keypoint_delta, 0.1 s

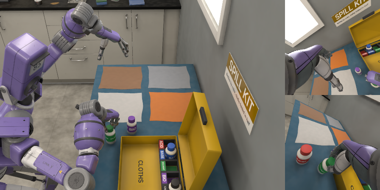R -157 940 943, 0 100 0, 64 0 77, 26, tips 15 25 124, 24 67 126, 6 66 126, -10 41 58. L -131 625 1067, 0 100 0, -96 0 -27, 96, tips 15 12 123, 21 -106 124, 4 -106 125, -13 -107 122. Base. Camera 1838, 0 62 78, 100 0 0

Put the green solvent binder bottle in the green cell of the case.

R500469500510499512491499489t502521494i498489497m499489496r500500499 L500500500
